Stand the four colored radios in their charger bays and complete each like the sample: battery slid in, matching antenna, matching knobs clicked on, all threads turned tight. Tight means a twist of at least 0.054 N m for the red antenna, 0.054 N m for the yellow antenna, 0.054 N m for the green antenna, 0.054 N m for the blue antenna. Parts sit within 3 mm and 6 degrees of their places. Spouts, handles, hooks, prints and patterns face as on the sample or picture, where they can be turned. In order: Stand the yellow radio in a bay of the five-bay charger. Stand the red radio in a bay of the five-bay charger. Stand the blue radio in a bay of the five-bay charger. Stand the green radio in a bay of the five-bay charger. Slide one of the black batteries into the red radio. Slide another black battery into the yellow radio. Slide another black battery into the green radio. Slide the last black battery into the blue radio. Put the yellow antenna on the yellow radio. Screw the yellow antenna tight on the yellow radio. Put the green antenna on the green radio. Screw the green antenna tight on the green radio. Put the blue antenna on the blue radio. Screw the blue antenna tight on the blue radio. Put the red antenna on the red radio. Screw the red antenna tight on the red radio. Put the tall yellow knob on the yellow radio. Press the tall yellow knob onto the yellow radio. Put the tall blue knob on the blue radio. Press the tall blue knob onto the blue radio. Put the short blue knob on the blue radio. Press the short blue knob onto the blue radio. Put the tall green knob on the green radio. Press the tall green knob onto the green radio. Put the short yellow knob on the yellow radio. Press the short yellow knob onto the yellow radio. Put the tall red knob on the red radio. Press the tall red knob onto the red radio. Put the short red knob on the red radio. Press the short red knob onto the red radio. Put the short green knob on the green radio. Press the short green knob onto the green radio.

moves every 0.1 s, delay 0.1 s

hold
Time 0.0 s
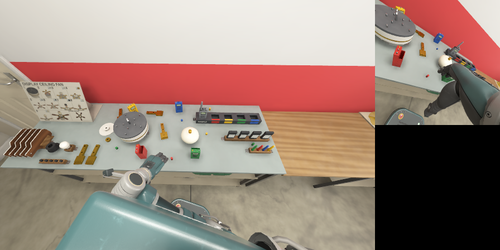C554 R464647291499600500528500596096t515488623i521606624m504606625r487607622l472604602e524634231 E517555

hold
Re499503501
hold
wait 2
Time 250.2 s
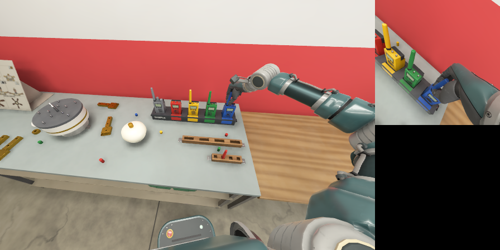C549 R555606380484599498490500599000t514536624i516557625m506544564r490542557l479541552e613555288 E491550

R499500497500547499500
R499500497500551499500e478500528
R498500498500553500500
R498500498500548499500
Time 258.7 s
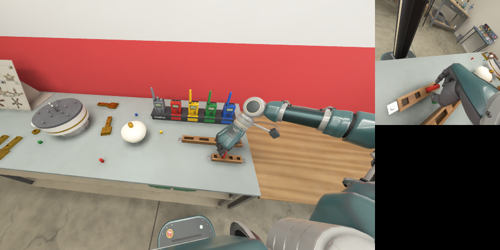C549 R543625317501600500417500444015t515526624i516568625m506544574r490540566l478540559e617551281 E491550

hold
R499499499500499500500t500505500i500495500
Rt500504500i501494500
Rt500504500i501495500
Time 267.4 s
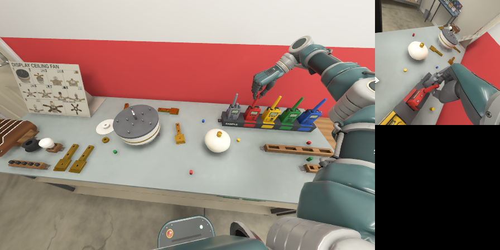C549 R585594375499600500401499483000t516536624i516556625m507545563r490543556l478542551e600544302 E491550

hold
hold
R499501497500504499500
R499501497500510499500
R499500497500521500500e518497480
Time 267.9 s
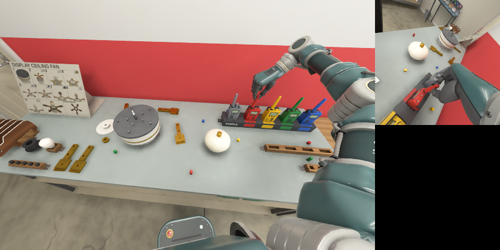C549 R585594375500600500401500485000t516536624i516556625m507545563r490543556l478542551e600544301 E491550

R499501498500533500500
R500501498500543500500
R500501498500549500500
R499501498501550500500
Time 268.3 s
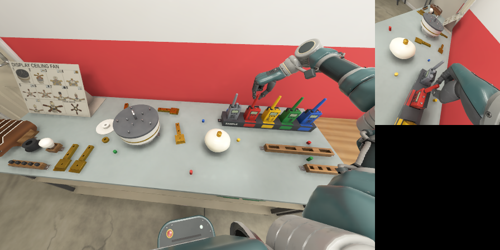C549 R585594375501600500404501527000t515536624i516556625m507545563r490543556l478542551e610543290 E491550

R498501498501548500500e519503466
R498501499501546501500
R498501499501543501500
R498501499501542500500
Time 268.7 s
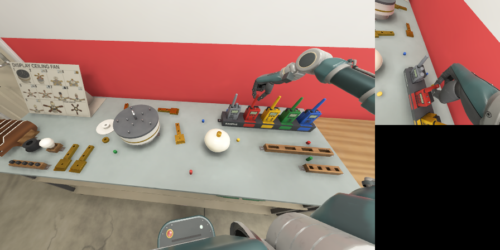C549 R585594375501600500444501583000t515536624i516556625m507545563r490543556l478542551e619545276 E491550

R498501498500543500500
R498501498500544500500
R498501499500546500500
R498501499501550500500
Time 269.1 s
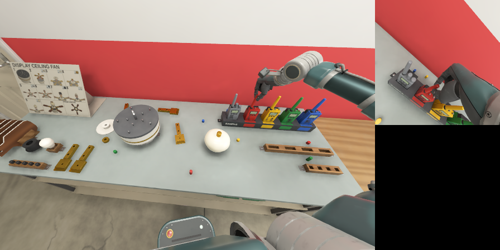C549 R585594375500600499494501600000t515536624i516556625m507545563r490543556l478542551e619545275 E491550

R498500499501552500500
R499500499500552500500e478484534
R499501499500552500500
R498500499500552499500
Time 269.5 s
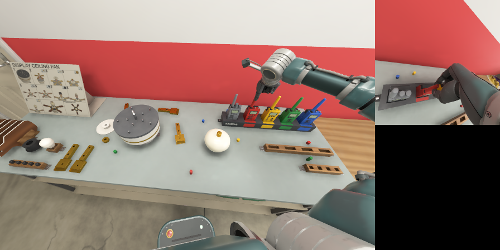C549 R585594375499600500568501574000t515536624i516556625m507545563r490543556l478542551e613540285 E491550

R498501498500552499500e467488537
R498501498500552500500
R499500498500552500500e466496532
R499500498500551500500
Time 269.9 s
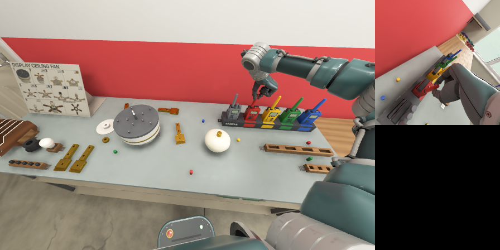C549 R585594374500600500598500517000t515536624i516556625m507545563r490543556l478542551e601535300 E491550

R498500499500546500500
R498500498500537500500
R498500498500522500500
R499500498500509500500
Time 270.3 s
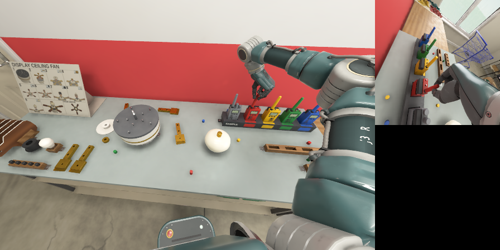C549 R585594374500600500584500446000t515536624i516556625m507545563r490543556l478542551e589537309 E491550

hold
R499500499
Rt501511497i502489496
R499500499500498500500t501504499i501496499
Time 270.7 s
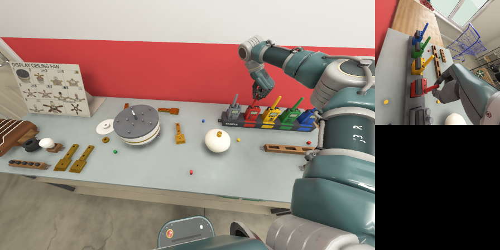C549 R585594374500600500580500439000t515536624i516556625m507545563r490543556l478542551e588538310 E491550

R499500499500495500500t500499500i500501500
R499500499502487499500t500499500i500501500e507494494
R499500498504477498500t500498500i500501500
R500499497505464498500t500498500i499502500
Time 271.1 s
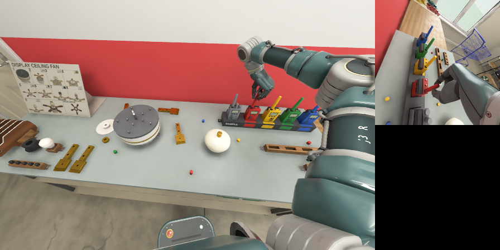C549 R585594374501600502587500451002t515535624i516558626m507545563r490543556l478542551e589537309 E491550

R500500498505454498500t500495500i499506500m500500501r500499501l500500501
R500501498506450499500t500494500i499509499m500498504r500498504l500499504e537503465
R500503498506449500500m500497506r500499503l500499503
R500506498506449502500i500503500m500499504r500498506l501498505
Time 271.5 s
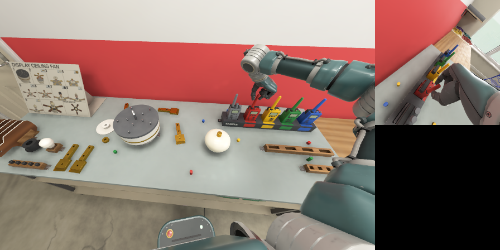C549 R585595374499600510599500515010t514529624i515565625m507544565r490542558l478541553e603536297 E491550

R501507499505449502500t501498500m500500503r500500504l501500503e535518453
R501508499503449502500m500500502r500500504l500501503e527517458
R500508500501449501500m500500502r500500502l500500502
R500507501500453501500m500500502r500500502
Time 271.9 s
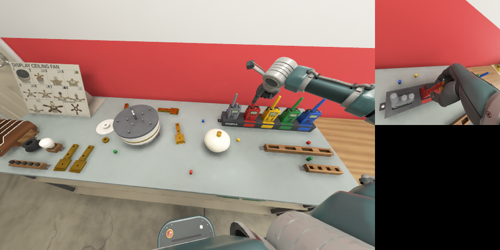C549 R585598374488599509562500579013t515527624i515567625m507543569r490541563l478541557e617542279 E491550

R501506501501457501500m500500502
R500505501501459501500m499500502r500500501l501500501
R500505500500461500500m499500502r500499501
R500505500500462500500m500500502l501500501
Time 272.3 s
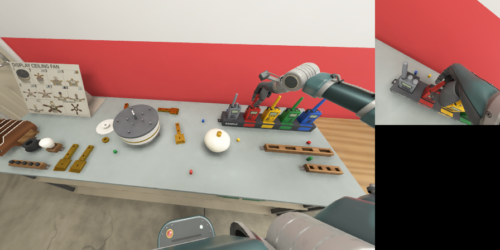C549 R585601375484599500503500600013t515527624i515567625m506543572r490541565l478540559e621547272 E491550

R499505500501461500500l500499501
R499505500501461500500m500501502e492505521
R499505500500459500500e488510527
R498504499500455500500
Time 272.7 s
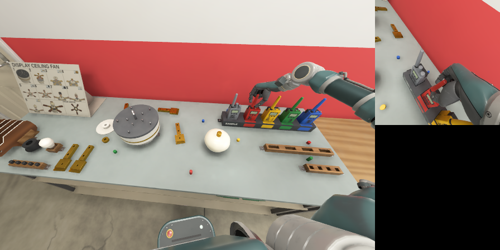C549 R585603375487599492450500586013t515527624i515567625m506543574r490540566l478539560e619548277 E491550

R497502499500452500500
R496500500501456500500
R496500499501465500500
R498499498500481500500
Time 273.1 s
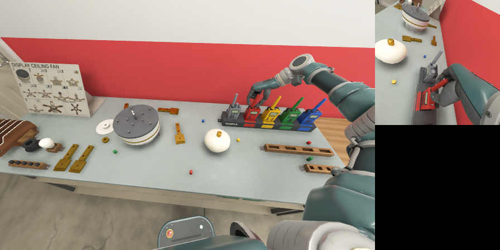C549 R585605375494599486408500539013t515527624i515567625m506544574r490540566l478539560e609551292 E491550

hold
R500499497500499500500
hold
hold
